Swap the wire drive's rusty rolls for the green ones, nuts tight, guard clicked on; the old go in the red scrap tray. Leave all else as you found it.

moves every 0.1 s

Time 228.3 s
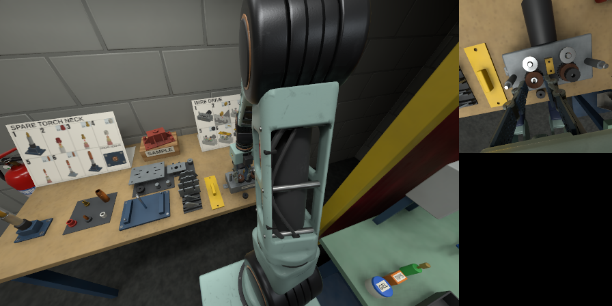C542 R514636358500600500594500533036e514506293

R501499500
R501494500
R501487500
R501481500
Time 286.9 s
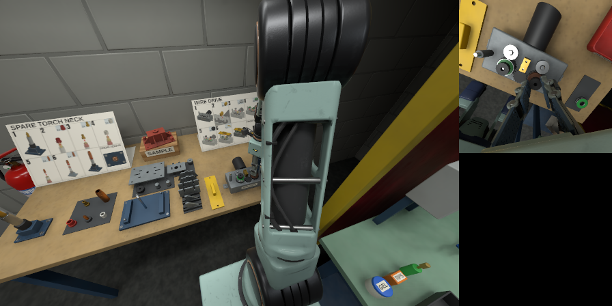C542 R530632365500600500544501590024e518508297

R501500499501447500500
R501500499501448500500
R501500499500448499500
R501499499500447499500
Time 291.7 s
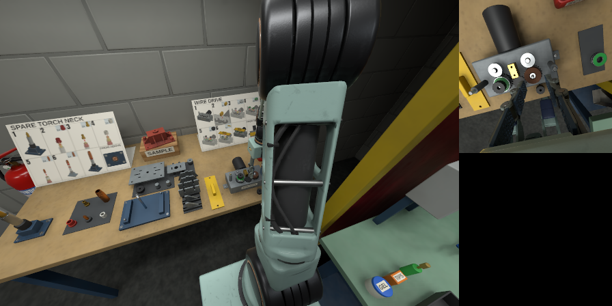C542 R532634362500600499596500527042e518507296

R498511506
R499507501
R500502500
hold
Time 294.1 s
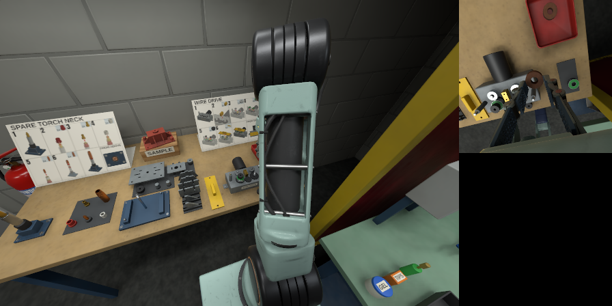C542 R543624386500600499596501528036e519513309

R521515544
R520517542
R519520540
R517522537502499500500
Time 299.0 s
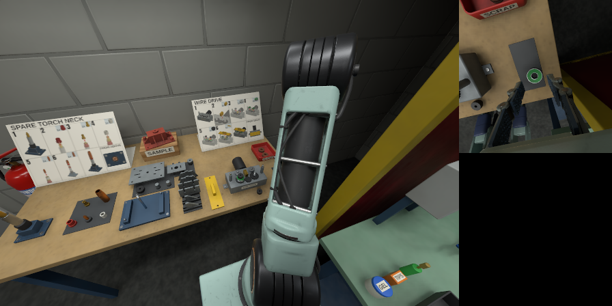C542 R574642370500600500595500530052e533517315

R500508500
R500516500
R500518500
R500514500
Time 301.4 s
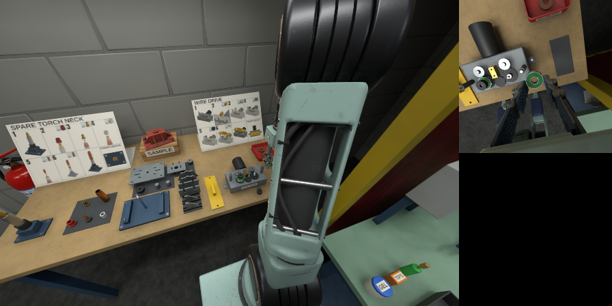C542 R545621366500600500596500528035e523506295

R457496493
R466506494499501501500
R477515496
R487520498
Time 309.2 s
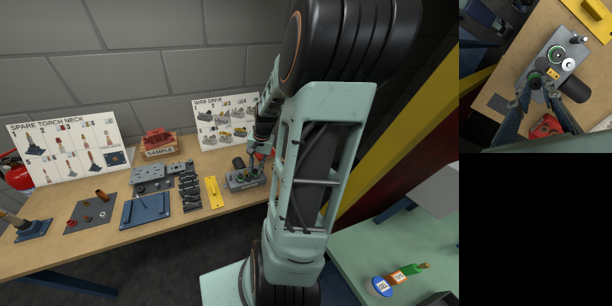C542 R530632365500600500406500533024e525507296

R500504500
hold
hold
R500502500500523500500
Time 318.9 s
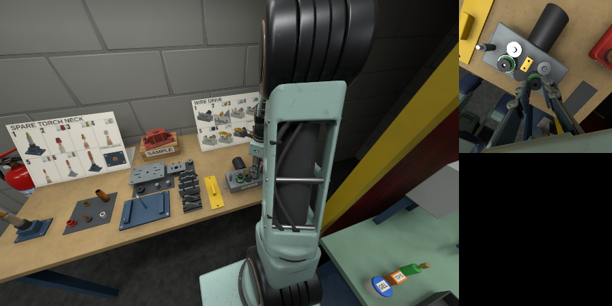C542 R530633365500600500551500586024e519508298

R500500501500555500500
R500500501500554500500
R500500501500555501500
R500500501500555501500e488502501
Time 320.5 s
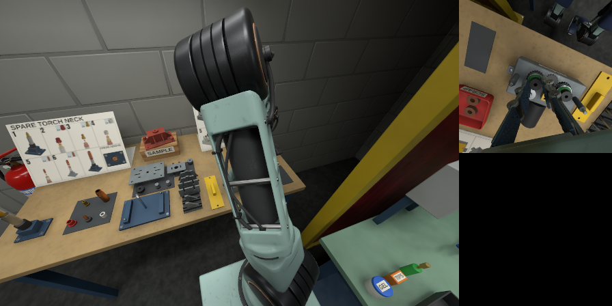C542 R530633365500600500435500424024e497513301

R500500501500554500500
R500500501500554500500
R500500501500554500500
R500500501500554501500
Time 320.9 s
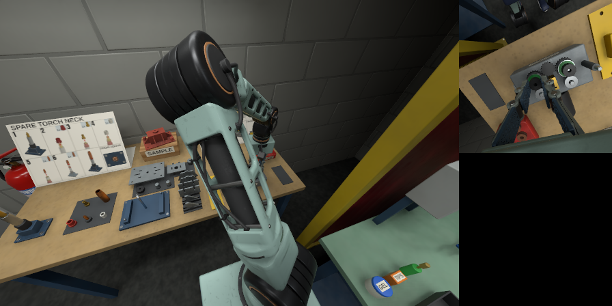C542 R530633365500600500400500496024e486518303

R500500500500554501500e473520508
R500500501500543500500e473522508
R499500501499520500500
hold
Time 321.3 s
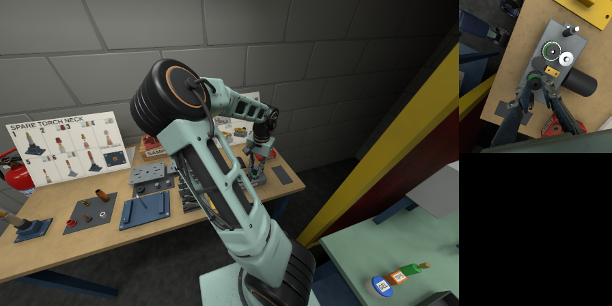C542 R530633365500600500415500553024e477525306

R500500501500500500500
hold
hold
R499500501500499500510
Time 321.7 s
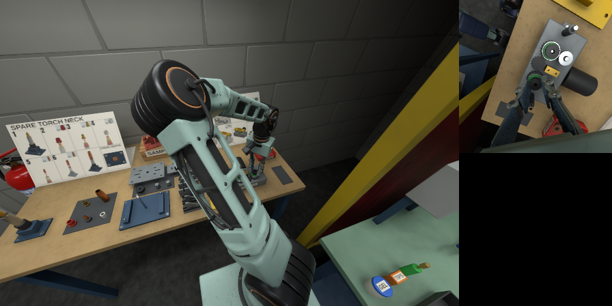C542 R530633365500600500415500553025e477526306

R499500501500499500508
R500500500
hold
R500500499500488500500
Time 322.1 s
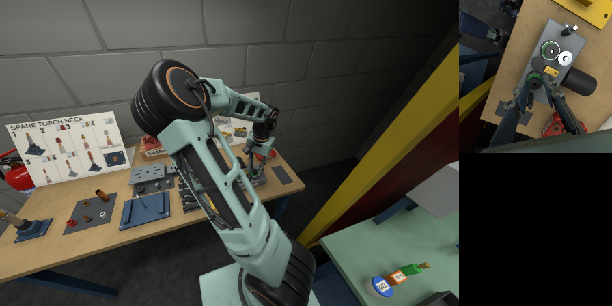C542 R530632365500600500414500551033e477525306

R500500499500466500500
R500500499500451500500
R501500500501445500500
R500500500501445500500
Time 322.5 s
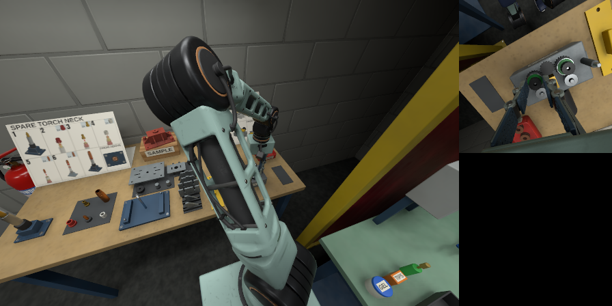C542 R530633365500600500402500480033e486519303

R500499500500445499500
R500499500500446499500
R500500500500446500500
R501500500500446500500
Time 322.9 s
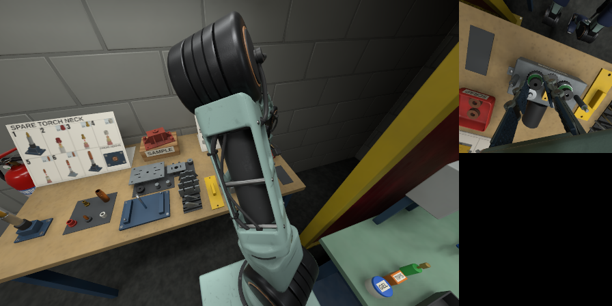C542 R530633365500600500448500415033e496513301

R500500500500445500500
R499500500500445500500
R500500500500446500500
R500499500500446500500
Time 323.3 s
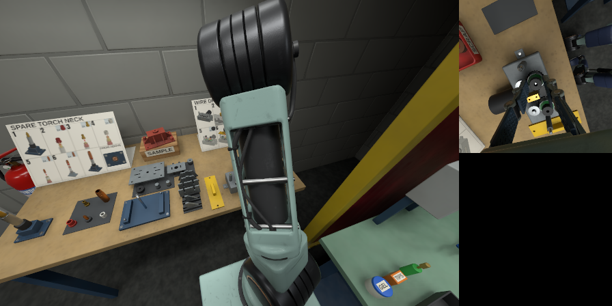C542 R530633365500600500527500404033e505510299

R500499500500445500500
R500500500500445500500e511497499
R501500500500446500500
R500500500500446500500
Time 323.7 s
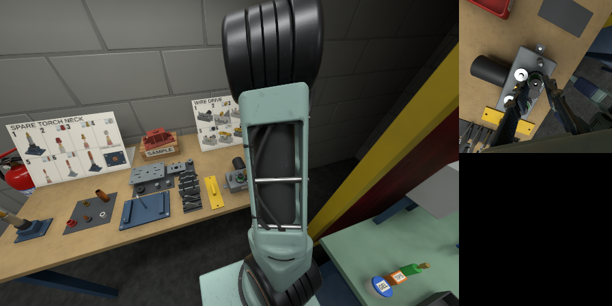C542 R530633365500600500589500455033e510509299

R500500500500446500500
R500500500500445500500
R500500500500446500500
R500500500500446500500
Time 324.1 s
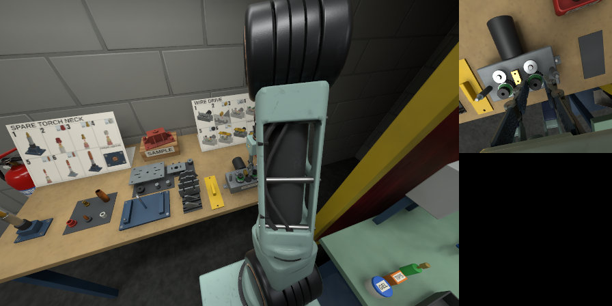C542 R530633365500600500594500535033e515508298

R500500500500446500500
R500500500500445500500
R500500500500446500500
R500500500501446500500
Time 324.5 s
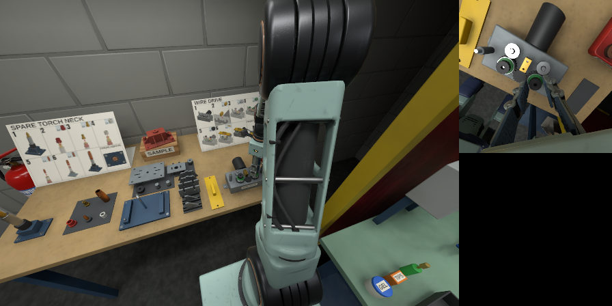C542 R530633365500600500538500593033e519508298

R500500500501445500500
R500500500500445500500e503500499
R500500500500446499500
R500500500500446499500
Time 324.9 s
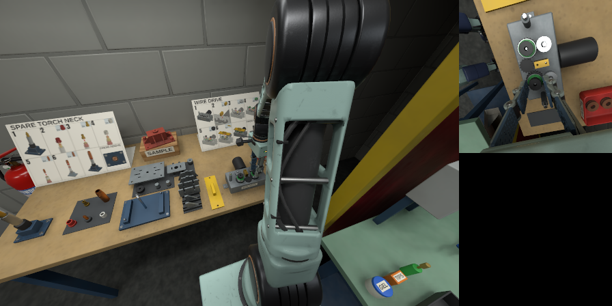C542 R530632365500600500458500591033e521507297

R501499500500445500500
R500500500500445500500
R500500500500445500500
R500500500500458500500
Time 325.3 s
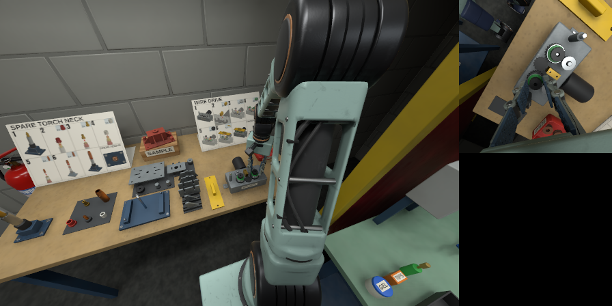C542 R530632365500600500405500532033e524507297

R500500500500480500500
hold
hold
hold
R500500500500500500467
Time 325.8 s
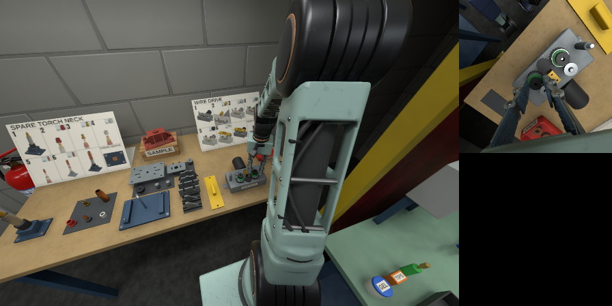C542 R530632365500600500402500522033e525507297

hold
hold
hold
hold
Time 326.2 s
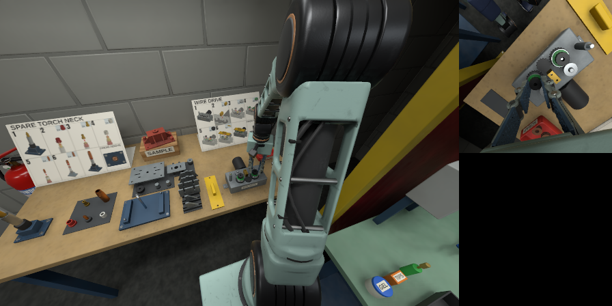C542 R530632365500600500402500522024e525507297

hold
R500500500500513500500
R500500500500535500500
R500500500500550500500
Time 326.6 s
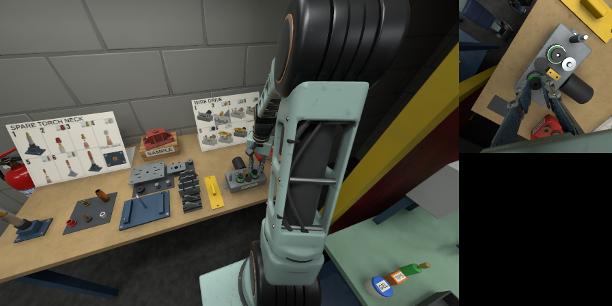C542 R530632365500600500411500545024e524507297

R500500500500553500500
R500500500500554500500
R500500500500555501500
R500500500500555501500
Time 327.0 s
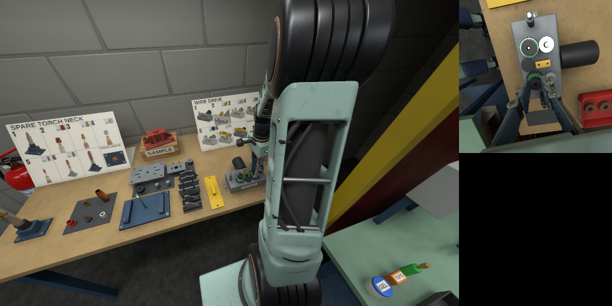C542 R530632365500600500462500592024e522507297

R500500500500555500500
R500500500500554500500e490500501
R500500500500555500500
R500500501500554500500
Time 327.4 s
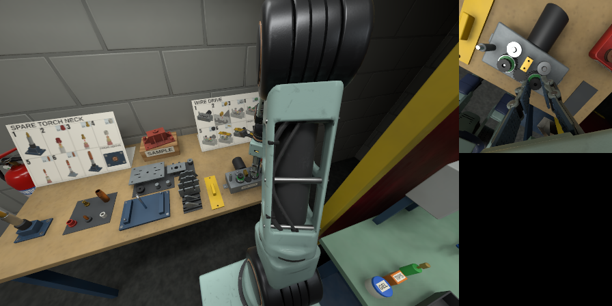C542 R530633365500600500551500586024e518508298

R500500501500554500500
R500500501500555500500
R500500501500555500500
R500500501500555501500
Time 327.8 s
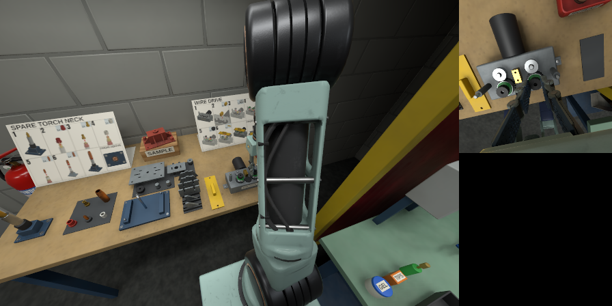C542 R530633365500600500598500521024e515508298

R500501501500555501500
R500501501500555501500e487503502
R500501501500555501500
R500501501500554500500
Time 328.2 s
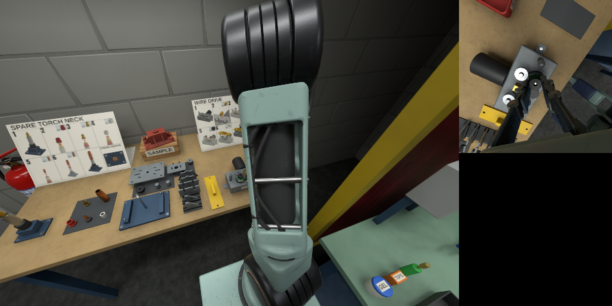C542 R530633365500600500581500442024e510509299

R500501501500554500500
R500501501500555501500
R500501501500555500500
R500501501500554500500
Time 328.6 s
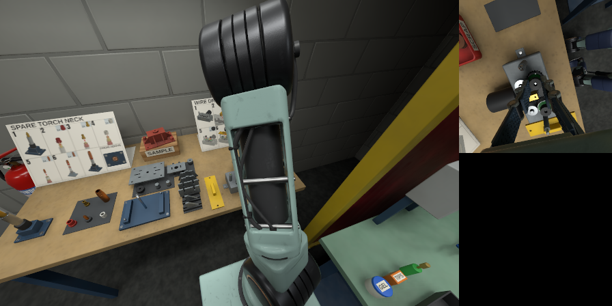C542 R530633365500600500513500401024e504511300

R500501501500555500500e480507503
R500501501500555500500
R500501501500555500500
R500501501500555500500
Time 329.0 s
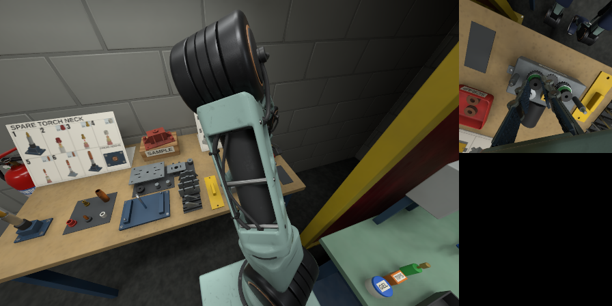C542 R530633365500600500435500424024e496514301

R500501501500554500500
R500501501500555500500e473515507
R500501501499555500500
R500501500499555500500
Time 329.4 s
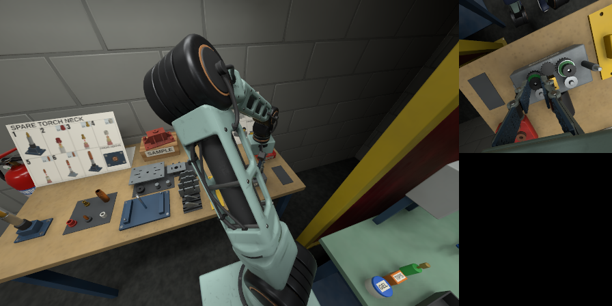C542 R530633365500600500400500495024e485519303

R500501500500555500500
R499501500500543500500
R499501500500522500500
hold
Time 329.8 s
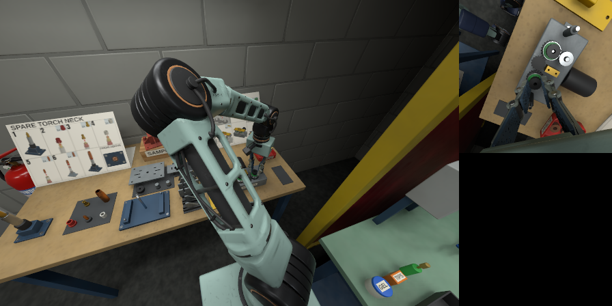C542 R530633365500600500414500551025e478525305

hold
R499501500499501500510
R499501500499500500509
R499501499500500500500
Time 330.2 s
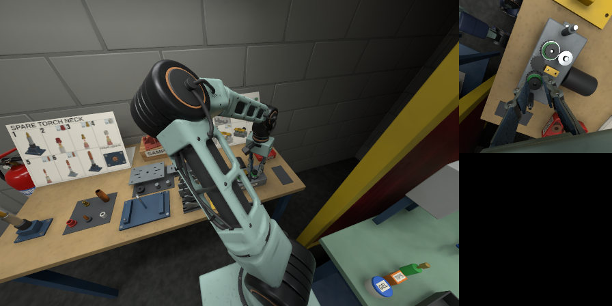C542 R530633366500600500415500553031e477526306

hold
R500498500
R499488500500498500500e492504498
R496477498500495500500e490503492
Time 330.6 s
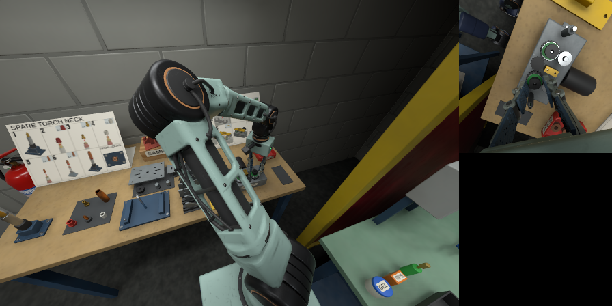C542 R530631365500600500415500552034e476526305

R486472496500490500500e493494480
R474473493500485500500e496488471
R461480489499480500500e494488464
R451488486499477500500e493491462
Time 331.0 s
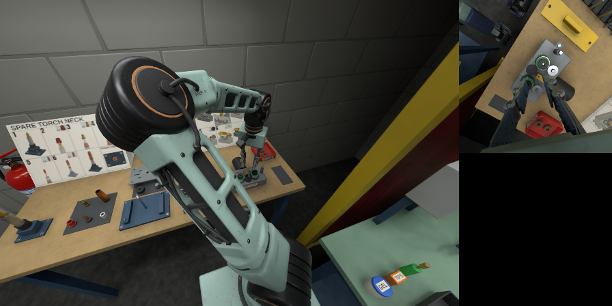C542 R519620363500600500405500532034e473522292

R447498485499477500500
R446506485500477500500
R448514486500477501500
R451521487499478501500
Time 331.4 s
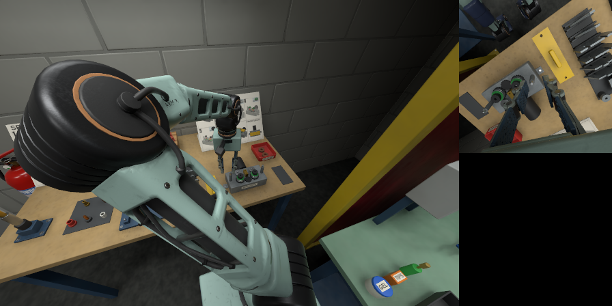C542 R496622357501600501400501497034e469520278

R459529489499480501500
R468535491500482501500
R482533495500488501500
R494527498500494501500
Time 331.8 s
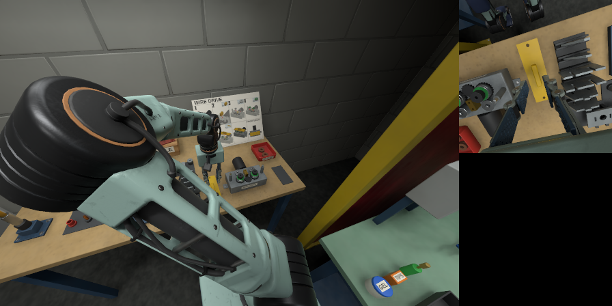C542 R482635353501600500404500472034e466523278

R499516500
R500505500
hold
hold
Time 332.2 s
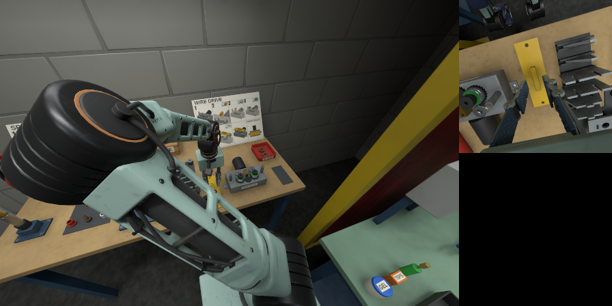C542 R482639353500600500405500470034e465524279

R500512500
R500522500
R500523501
R500518500
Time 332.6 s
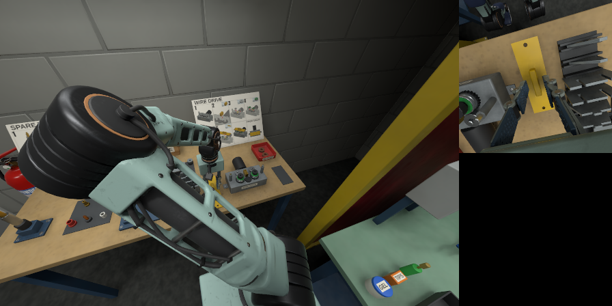C542 R482645353500600499405500470034e463527283

R500510500
hold
hold
R500499500500500500466
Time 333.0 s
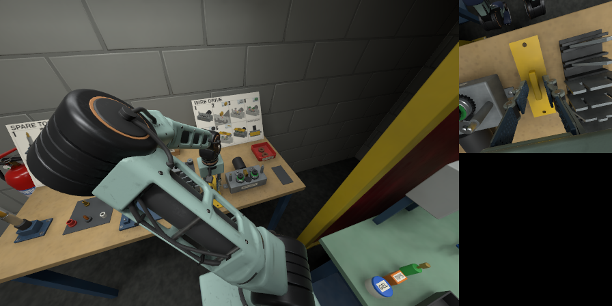C542 R482649353500600500405500470034e462528284

hold
hold
hold
hold
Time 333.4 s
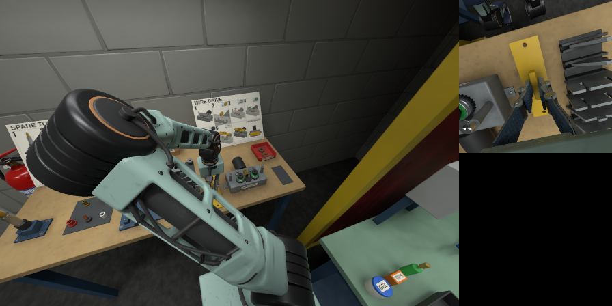C542 R482649353500600500405500470013e462528284

hold
R500498500
R500488500
R500475500501499500500
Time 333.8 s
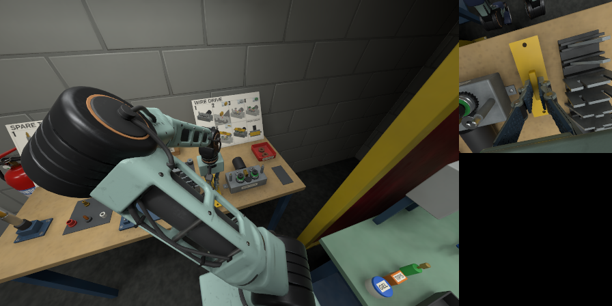C542 R482645353500600500405500470013e463527283

R501462500500496500500
R504453501500491499500
R512453504499482499500
R520457506499473500500
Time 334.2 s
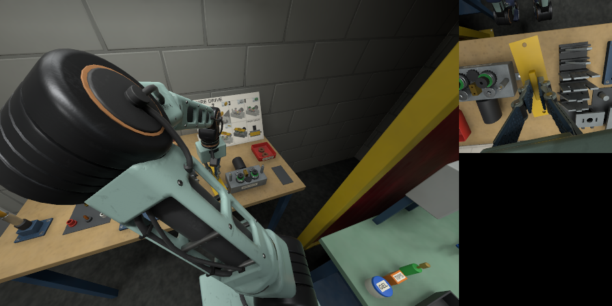C542 R484628354500600500410500456013e472518276

R532466511500465500500
R541475513500459500500
R548485516500454499500
R550494517500452499500
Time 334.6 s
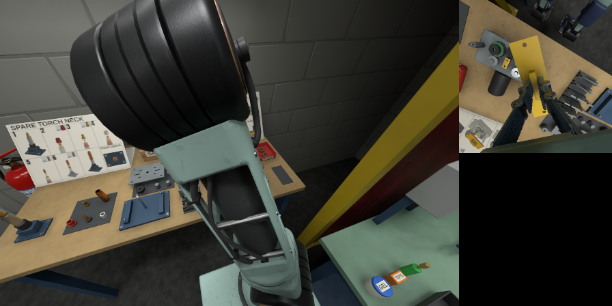C542 R504617360500600500459500409013e490509280

R548503517501452499500e525496523
R544508515501453500500e518499523
R532509511501461499500
R519509507501471499500
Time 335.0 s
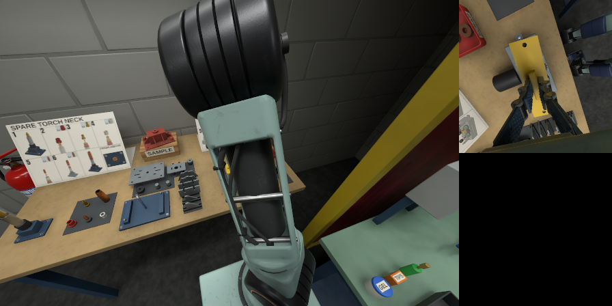C542 R520620365500600500521500402013e499508290

R507506502500484499500
R502502500500495500500
hold
hold
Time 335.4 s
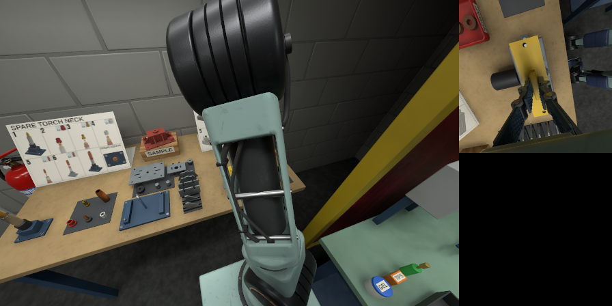C542 R521621365500600500530500405013e500509291

R499504500
R500509500
R500511500
R500509501
